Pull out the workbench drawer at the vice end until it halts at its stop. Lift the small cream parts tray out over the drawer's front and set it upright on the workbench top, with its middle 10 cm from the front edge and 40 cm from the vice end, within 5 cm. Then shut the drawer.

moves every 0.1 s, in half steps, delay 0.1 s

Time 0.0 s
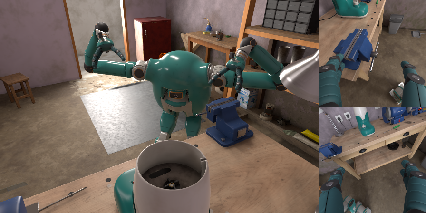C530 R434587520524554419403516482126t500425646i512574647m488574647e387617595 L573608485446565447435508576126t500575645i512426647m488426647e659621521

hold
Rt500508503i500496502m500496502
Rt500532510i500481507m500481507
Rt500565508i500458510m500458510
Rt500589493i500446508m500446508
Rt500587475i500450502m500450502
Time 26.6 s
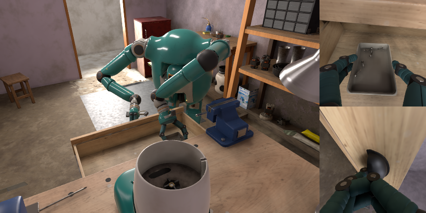C530 R459677497500529404500404471000t500504637i512469560m488469560e404637598 L517663458537567436413500450082t500552645i512457647m488450647e549576480

Ri500525467m500529466 L487412495500504498500
Ri500527468m500528467 L486412493500504500500e516438509
Ri500525467m500530466 L487412484500504500500e517440511
Ri500527468m500528467 L488418474500504500500e520444510
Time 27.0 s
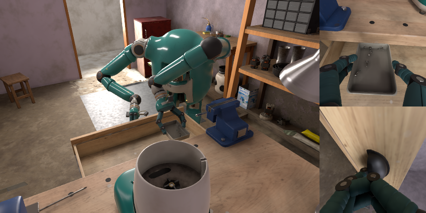C530 R459677497500529404500404471000t500504637i512469560m488469560e404637598 L514644456535566434412500453082t500552645i512457647m488450647e552563481

Ri500525467m500527467 L493430455500506500500e526460505
Ri500527468m500530466 L497446435498506500500
Ri500525467m500528467 L500468422498506500500
R499498504i500528466m500527467 L503486416500506500500
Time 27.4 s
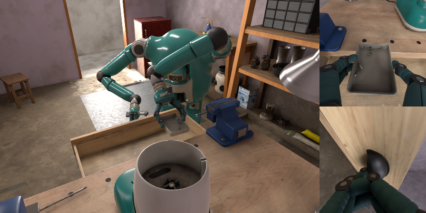C530 R459677497500529404500404471000t500504637i512469560m488469560e404637598 L512630445533566433410500456082t500552645i512457647m488450647e558554482

Ri500526468m500530466 L506496411500506500500
Ri500528466m500528467 L508500411498506500500
Ri500526468m500527467 L506500411498506500500
Ri500529467m500530466 L506502413498506500500
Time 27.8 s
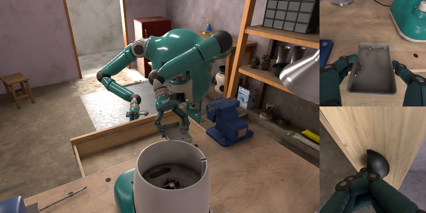C530 R459677497500529404500404471000t500504637i512469560m488469560e404637598 L514629423530567431408500460082t500552645i512457647m488450647e562558479

Ri500527468m500528467 L507502415498506500500
Rt500509495i500529467m500527467 L507508425
Ri500527468m500530466 L505522446500504500500
Ri500529467m500528467 L505534466
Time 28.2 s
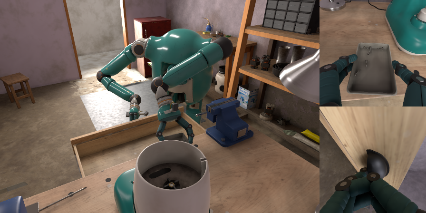C530 R459677497500529404500404471000t500504637i512469560m488469560e404637598 L515631408528566431407500463082t500552645i512457647m488450647e562563478

Ri500527468m500527467 L504534481
Ri500525467m500530466 L504528491
Ri500528466m500529466 L502516498
Ri500526468m500528467
